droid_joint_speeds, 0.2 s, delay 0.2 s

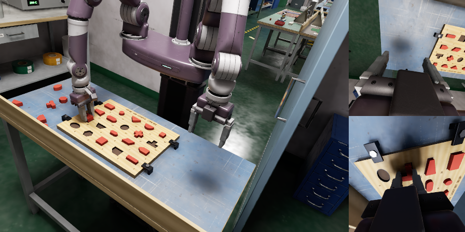R joints -2 41 45 87 24 12 68, 371 -157 39, -9 8 -99, -100 -1 9, 29. L joints 32 23 19 107 0 30 -32, 372 381 235, 1 0 -100, 0 -100 0, 94. Torso joints 800. Base. Camera 953 564 682, -74 -38 -55, -54 83 15

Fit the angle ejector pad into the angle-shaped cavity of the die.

[-0.22, 0.25, -0.46, 0.57, -0.41, -0.67, 0.62, 1.00, -0.01, -0.01, 0.00, 0.01, 0.00, 0.00, 0.01, 0.00, -0.001, 0.000, 0.000, 0.00]
